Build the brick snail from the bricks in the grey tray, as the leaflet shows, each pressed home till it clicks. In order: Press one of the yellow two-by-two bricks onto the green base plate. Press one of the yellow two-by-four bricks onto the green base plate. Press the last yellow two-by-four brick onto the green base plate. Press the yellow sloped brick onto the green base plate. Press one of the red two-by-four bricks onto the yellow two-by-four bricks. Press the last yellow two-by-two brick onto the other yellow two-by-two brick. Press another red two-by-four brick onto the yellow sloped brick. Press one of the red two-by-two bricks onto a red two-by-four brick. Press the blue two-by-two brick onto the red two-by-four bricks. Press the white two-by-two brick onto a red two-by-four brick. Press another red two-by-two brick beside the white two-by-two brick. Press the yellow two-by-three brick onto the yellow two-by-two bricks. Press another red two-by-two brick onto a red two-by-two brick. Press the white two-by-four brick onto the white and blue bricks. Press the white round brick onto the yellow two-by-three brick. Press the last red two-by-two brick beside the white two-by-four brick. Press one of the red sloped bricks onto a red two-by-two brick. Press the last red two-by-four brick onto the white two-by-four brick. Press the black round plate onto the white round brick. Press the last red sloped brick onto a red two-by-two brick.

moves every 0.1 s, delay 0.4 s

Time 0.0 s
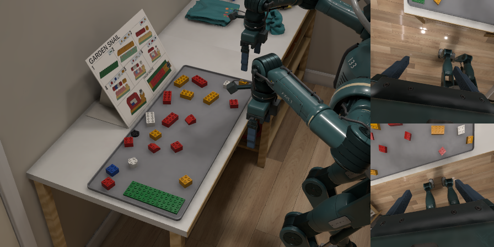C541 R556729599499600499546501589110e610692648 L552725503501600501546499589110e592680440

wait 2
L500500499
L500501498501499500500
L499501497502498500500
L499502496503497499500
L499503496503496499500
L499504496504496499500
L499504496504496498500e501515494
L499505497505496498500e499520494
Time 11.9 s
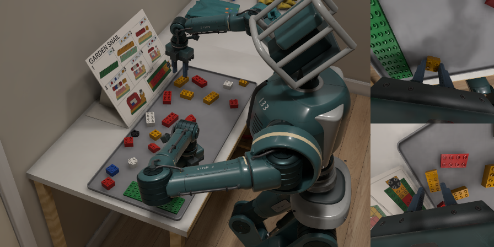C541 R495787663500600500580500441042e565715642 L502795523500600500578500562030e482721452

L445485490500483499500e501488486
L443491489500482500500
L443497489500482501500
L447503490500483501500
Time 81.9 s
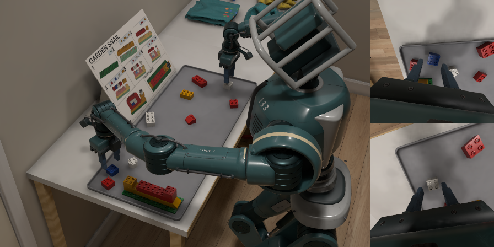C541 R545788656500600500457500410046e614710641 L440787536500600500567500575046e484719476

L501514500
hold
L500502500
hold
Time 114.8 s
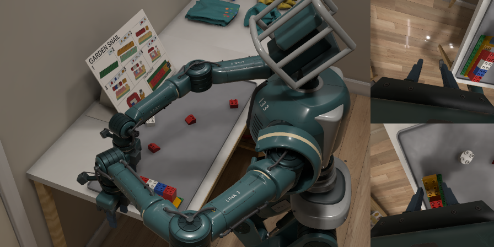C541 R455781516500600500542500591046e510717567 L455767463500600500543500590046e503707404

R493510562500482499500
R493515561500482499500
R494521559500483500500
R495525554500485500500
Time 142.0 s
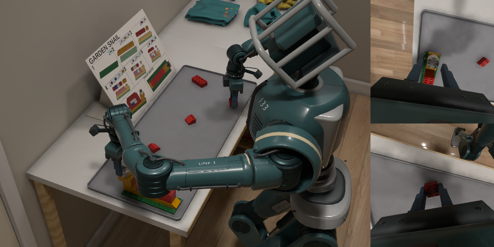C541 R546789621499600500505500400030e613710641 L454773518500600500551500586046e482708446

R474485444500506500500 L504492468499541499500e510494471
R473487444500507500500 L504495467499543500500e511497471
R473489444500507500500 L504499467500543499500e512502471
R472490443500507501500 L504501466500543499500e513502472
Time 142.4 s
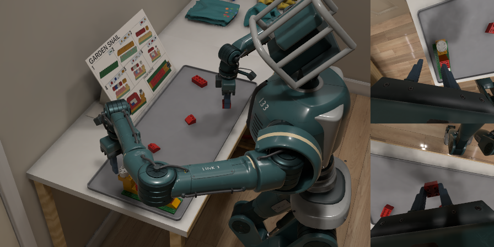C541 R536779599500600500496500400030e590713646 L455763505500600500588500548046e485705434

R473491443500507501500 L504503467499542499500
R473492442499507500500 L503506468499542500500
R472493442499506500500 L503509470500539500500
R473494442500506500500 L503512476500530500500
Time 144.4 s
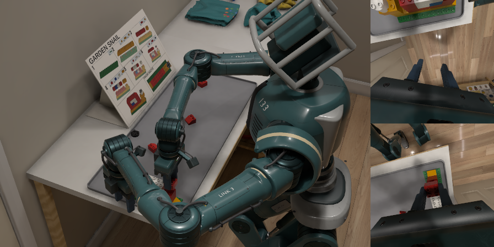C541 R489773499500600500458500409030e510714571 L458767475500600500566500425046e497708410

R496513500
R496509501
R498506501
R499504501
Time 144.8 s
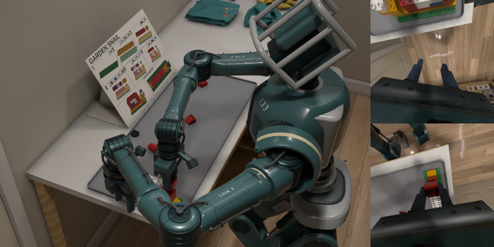C541 R488776499500600500457500410030e510715571 L458767475500600500566500425046e497708410

R499503501
R499504501
R499504500
R499506500
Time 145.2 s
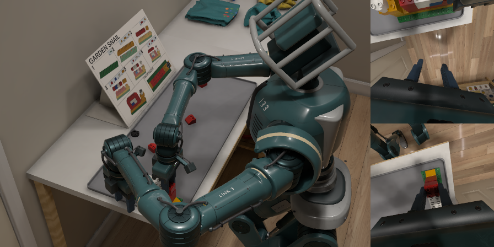C541 R487779500500600500456500410030e510717571 L458767475500600500566500425046e497708410

R499508500
R499511501
R499512501
R499515501
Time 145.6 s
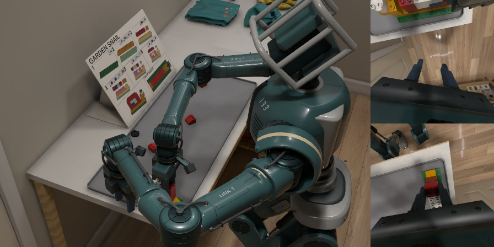C541 R487780500500600500456500410030e510717571 L458767475500600500566500425046e497708410

R499516501501500500500
hold
hold
R499510501
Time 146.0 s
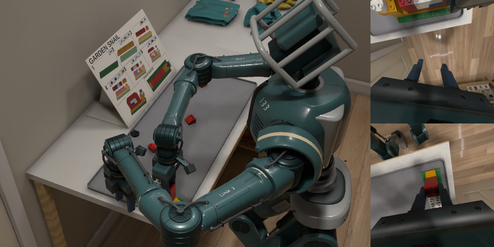C541 R487780500500600499456499410030e510718571 L459767475500600500566500425046e497708410

R499504501501500500507
R499502501
R499501500501500500511
hold
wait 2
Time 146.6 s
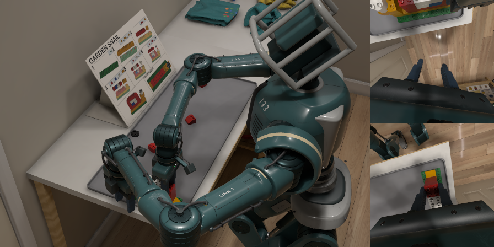C541 R487780500500600499456499410031e510718571 L458767475500600500566500425046e497708410

R500498500500500500505
R500486501
R501473504500498500500
R504469519500491500500
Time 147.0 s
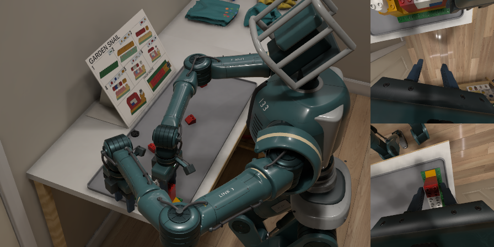C541 R487780500500600500456500410042e510718571 L458767475500600500566500425046e497708410

R507473537500482500500
R508482550500476500500
R509490553500474499500
R509495554500474499500
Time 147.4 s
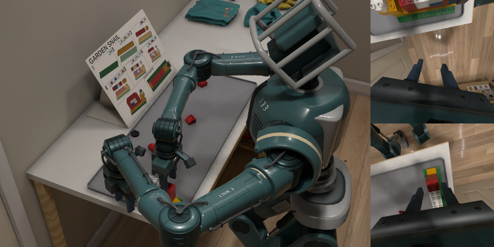C541 R488771503500600500461500408047e510713574 L458767475500600500566500425046e497708410

R509498555500474499500 L500499502
R510500556500473499500 L502495513
R510501555501473499500 L504492527
R509502555501473500500 L508493545e481494530
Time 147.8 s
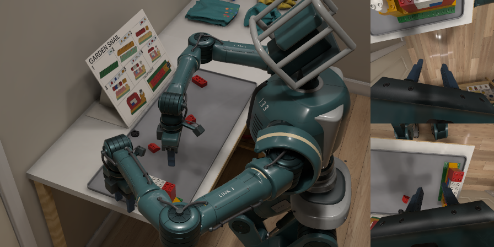C541 R491766525500600500496499400047e515710596 L458767475500600500566500425046e497708410

R509503555500474500500 L510497559e476494543
R510503555500474499500 L511501565e476496551
R510504554500473499500 L512504566500500501500e479501555
R509504553500473499500 L511506565500500501500e484501555
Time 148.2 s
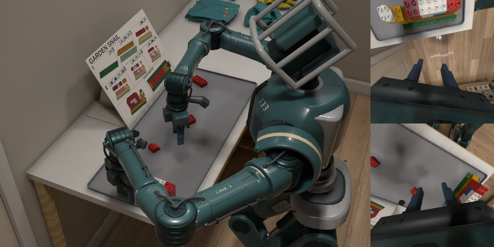C541 R495766548499600500535500406047e527710616 L460764486500600500566500425046e493707417

R509505554500473499500 L511508564
R509505555500473500500 L511511564
R509505554500474500500e543500521 L511513564
R510506554500474500500e541497517 L511516564
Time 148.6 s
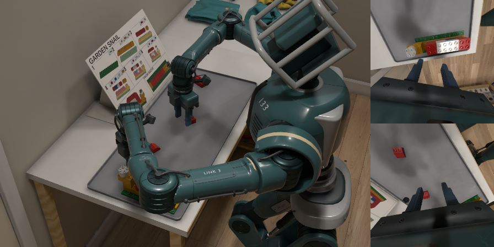C541 R500768574500600500572500430047e543711632 L466766517500600500566500425046e484706440

R509507554500473500500 L510520562
R509508553500473500500 L509527557
R509508553500473500500 L508531551
R509508554500474500500 L506531536
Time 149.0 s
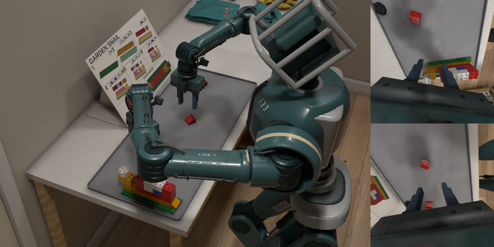C541 R504770597500600500593500462047e562711641 L471772544501600500566499425046e482709467

R509509554500474500500 L502528519
R509510553500473500500 L500517506
R509511553500473500500 L499506501
R509512552500474500500 L499501500500500501500e500496498
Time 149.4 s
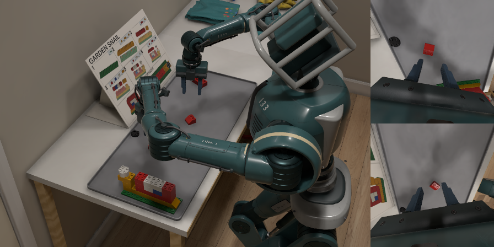C541 R508774620500600499600500500047e577712645 L475784563501600500567499425046e489718489

R509513553500474500500
R509516552501474501500
R508518548501476501500
R506519537501481500500
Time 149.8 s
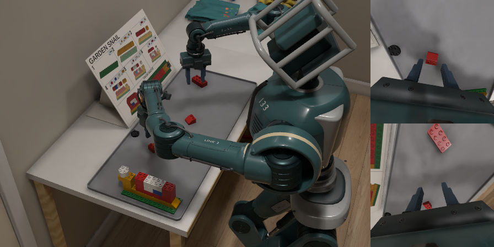C541 R511778640500600499594500533047e585713646 L475788564501600500567500425046e490720491

R503518523500488500500
R502511510500494500500
hold
R500500500
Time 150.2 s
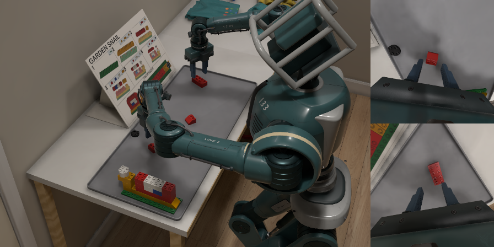C541 R515786661500600500577500564047e586714646 L475788564500600500567500425046e490719491

hold
L500502500
L499511499500501500500
L499520499500502500500
L499520499500502500500
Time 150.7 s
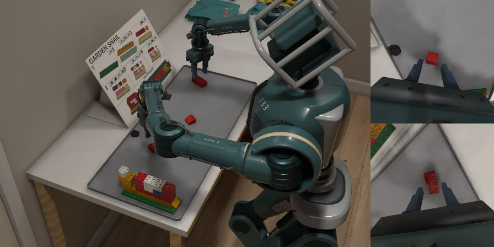C541 R515788663500600500575500566047e586715646 L475788564500600500567500425046e490719491

L500514500
L500507500
hold
hold
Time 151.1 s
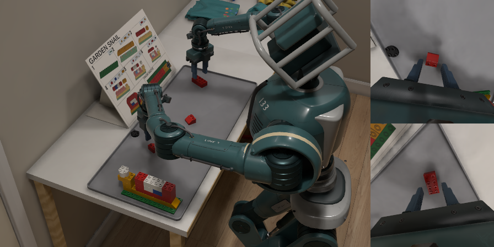C541 R515788663500600500575500566047e586715646 L474793564500600500565500424046e491723491

L500500500500500500473
hold
hold
hold
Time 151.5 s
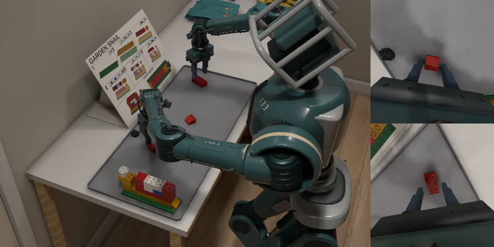C541 R515788663500600500575500566047e586715646 L474796564500600500565500424046e491724492

hold
hold
hold
hold
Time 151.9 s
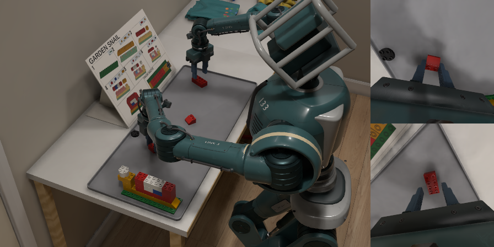C541 R515788663500600500575500566047e586715646 L474796564500600500565500424030e491724492

L501485497500502500500
L503470491500505500500
L505461477500512500500e484475470
L509462463500519499500e482475457
L511466453499524499500e483476449
Re501500500 L512474449499527499500
R500500500 L513481447499529499500
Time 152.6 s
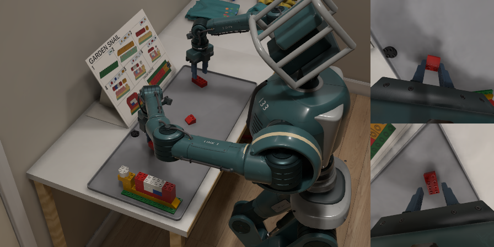C541 R515788663500600500575500566047e586715646 L475785559500600500558500418030e487718485

L513483446499530499500
L514489445499530499500
L513491445499530498500
L513495445499530498500
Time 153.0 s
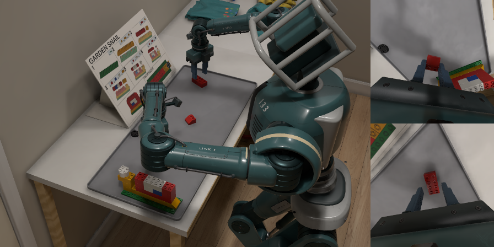C541 R515788663500600500575500566047e586714646 L479774541499600501529501404030e482709463

L513499447499529499500
L510505457499523500500
L507509471499516499500
L504507486499508499500
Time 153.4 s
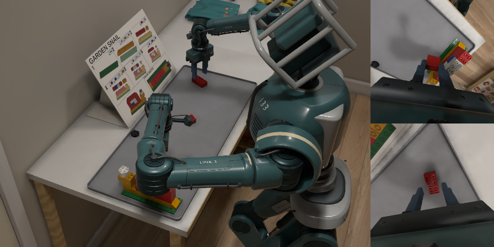C541 R515788663500600500575500566047e586715646 L484769518500600501486501401030e484707439

L501503495
L500501499
hold
L500501500
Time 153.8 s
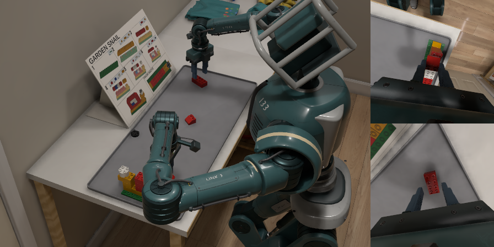C541 R515788663500600500575500566047e586715646 L488771502500600501457501410030e488708426

L499504500500501500500
L498507500500502500500
L499507500
L500505500
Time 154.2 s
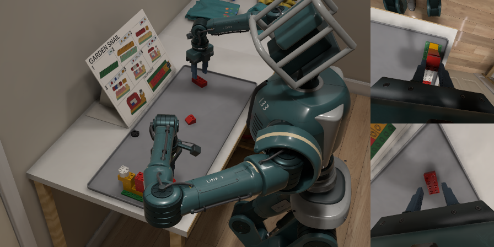C541 R515788663500600500575500566047e586715646 L488772502500600500456500410030e488709426

L501504499
L501504499
L501506499
L501507499
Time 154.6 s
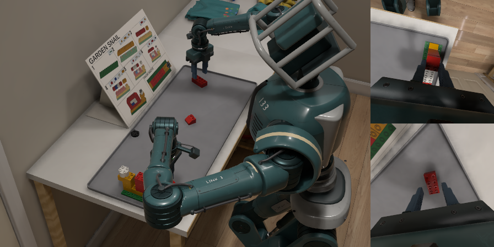C541 R515788663500600500575500566047e586714646 L488774502500600500455500411030e488710426

L501509499
L500510499
L500514499
L500517499
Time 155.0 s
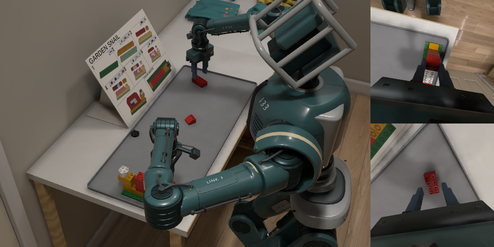C541 R515788663500600500575500566047e586714646 L488774502500600501455500411030e488710426

L501517499
hold
hold
hold
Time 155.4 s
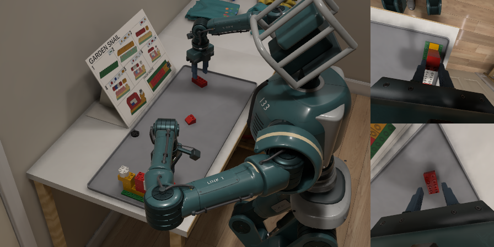C541 R515788663500600500575500566047e585714646 L488775502499600501455500411030e488711426

R498511500 L501511499
R498522501 L501505499499500499507
R499522501 L501503499
R499513500 L501502499
hold
R500502500
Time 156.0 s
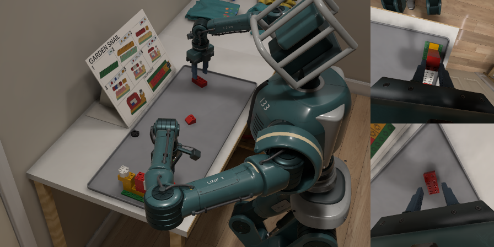C541 R515792663500600500575500566047e584716645 L488775502499600501455500411031e488711426

hold
R500501500500500500473 L501501499499500499510
hold
L500501500
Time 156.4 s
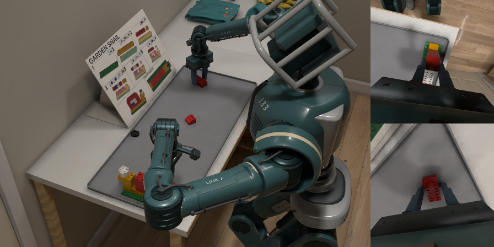C541 R515796663500600500575500566047e583717645 L488775502499600501455500411031e488711426

hold
hold
hold
hold
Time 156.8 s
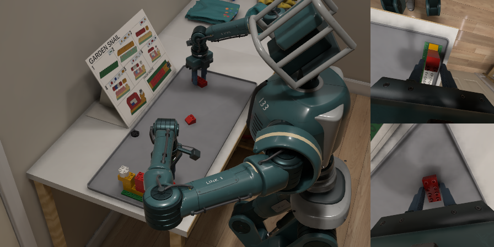C541 R515796663500600500575500566031e583717645 L488775502500600500455500411041e488711426

hold
R499487495e500500501 L500484499500500500505e501489497
R497473486500499500500e506491501 L498468494501499500500e505482492
R493467469501498500500 L493461476501496500500e514481474
R488468453500496500500 L488466456500493500500
R485473442500495500500 L483478443500491500500
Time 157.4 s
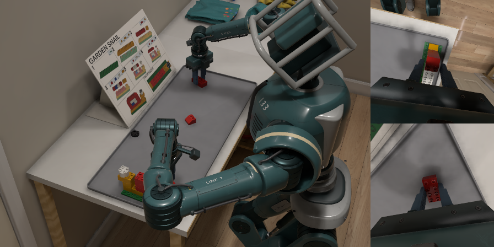C541 R514793661500600500575500566030e584716645 L488771501500600500455500411046e488709426

R484478439500496500500 L481493438500490499500
R484483438500496499500 L481506436500489499500
R483485437499495499500e471496497 L483514439500490500500
R483487437499495500500e467494495 L487519454499492500500
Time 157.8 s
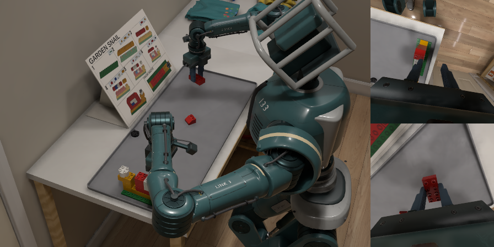C541 R509780641499600501571500571030e584713646 L482759482500600500465500406046e497704411

R483488437500495500500e463497492 L492520472499495500500
R483491437500495500500e458498489 L496514488
R483492436500495500500 L498505496
R483492436500495500500
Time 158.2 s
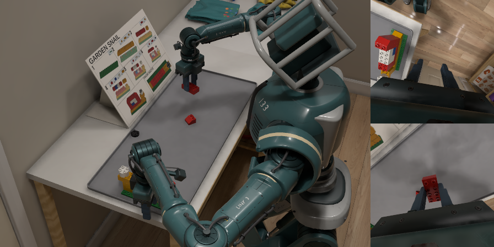C541 R503774617500600500567500575030e572712644 L475764461500600501477501403046e513708395

R483492435499495500500
R483493436499495500500
R483494436500495500500
R483495435500495500500
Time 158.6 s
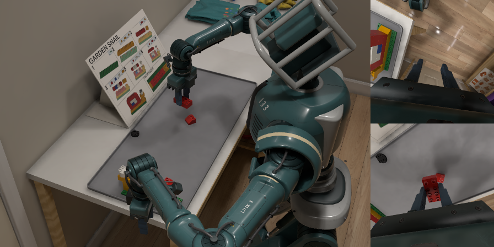C541 R496770590500600501561499579030e553711638 L474767458500600500479500402046e514709394

R483495435500495501500
R483496435499495501500e461495451
R483497436499495501500
R483498435500495500500
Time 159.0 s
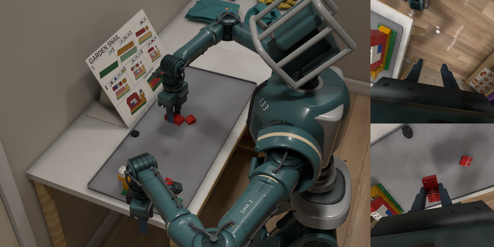C541 R489768563501600501555499583030e532711623 L474767458500600500478500402046e514709394

R483499435500495500500
R483500436499495501500
R484502440499496501500
R487505452499496501500
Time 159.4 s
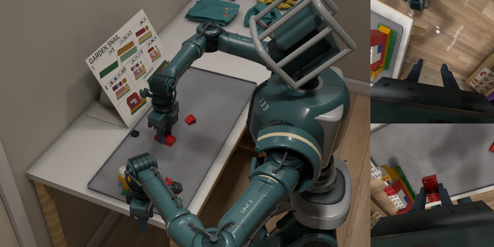C541 R482766535501600501549499587030e517709600 L474767458500600500478500402046e514709394

R491508467
R494506484
hold
hold
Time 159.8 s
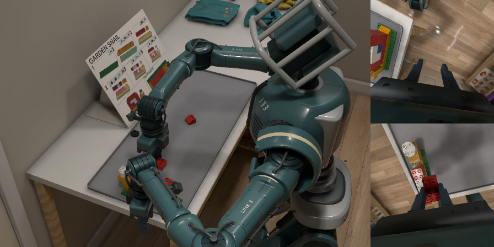C541 R475768509500600500543500590030e510710576 L474767458500600500478500402046e514709394

hold
hold
R502507499
R504514499501501500500
